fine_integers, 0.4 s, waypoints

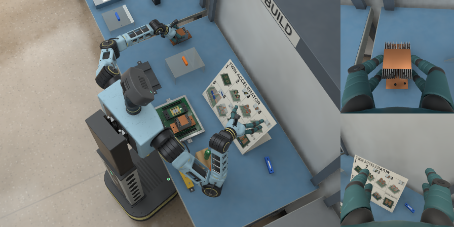R 414 -352 1291, 92 11 -37, 20 -96 21, 112, tips 19 -66 131, 19 66 131, -19 66 131, -19 -66 131. L 651 390 899, 64 -13 -76, -21 -98 0, 51, tips 19 33 131, 19 -34 132, -19 -34 132, -19 33 132. Base. Camera -290 -677 2907, 26 32 -91, 77 -64 -1
41439,-35168,129077,25071,4467,17319,11170,1858,-6586,13115,1857,6570,13121,-1857,6570,13121,-1857,-6570,13121,65084,38978,89938,28650,-3026,10704,5067,1855,3304,13143,1857,-3383,13153,-1857,-3396,13163,-1857,3348,13157,0,0,0

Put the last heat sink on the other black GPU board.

41445,-35151,129082,25079,4456,17328,11170,1858,-6583,13117,1857,6567,13123,-1857,6567,13123,-1857,-6567,13122,65146,39039,90564,28649,-3013,10704,3190,1855,212,12043,1857,1106,11119,-1857,1104,11213,-1857,-1073,11188,6,7,1
